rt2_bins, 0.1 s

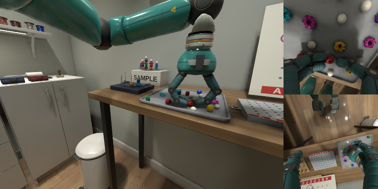R 370 41 1045, 0 0 -100, 0 100 0, 126, tips 0 -75 146, 12 74 147, -12 74 147. L 454 169 810, 0 0 -100, 51 -86 0, 20, tips 0 19 130, 12 -18 131, -12 -18 131. Base. Camera 157 67 924, 67 68 -28, 71 -70 0

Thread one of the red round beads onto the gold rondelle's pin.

0 128 128 128 128 128 128 0 128 128 128 128 128 128 128 128 128 129 128 126 128 128 128 215 128 128 128 128 128 128 128 128 128 128 128 128
